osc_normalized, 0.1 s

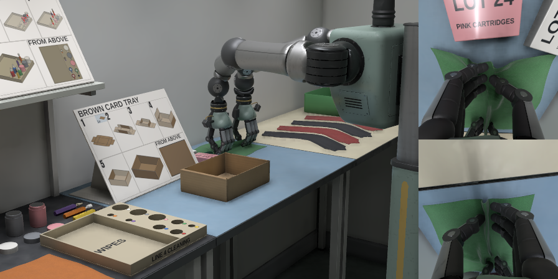R 689 -76 18, 1 0 -100, -99 -17 -1, 10, tips 0 -15 145, 23 12 146, 0 12 147, -23 13 146. L 659 82 18, -1 1 -100, 99 17 -1, 2, tips 0 11 143, 23 -9 146, 0 -9 146, -23 -10 146. Base. Camera -1010 1658 646, 71 -65 -25, -68 -74 -1

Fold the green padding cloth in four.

[0.000, 0.000, 0.000, 0.000, 0.000, 0.000, 0.68, 0.000, -0.014, -0.005, 0.000, 0.016, 0.002, 0.000, 0.011, -0.005, 0.000, 0.013, -0.005, 0.000, 0.000, 0.000, 0.000, 0.000, 0.000, 0.71, 0.000, 0.013, 0.001, 0.000, -0.011, 0.001, 0.000, -0.015, 0.001, 0.000, -0.019, 0.001, 0.000, 0.000, 0.000]
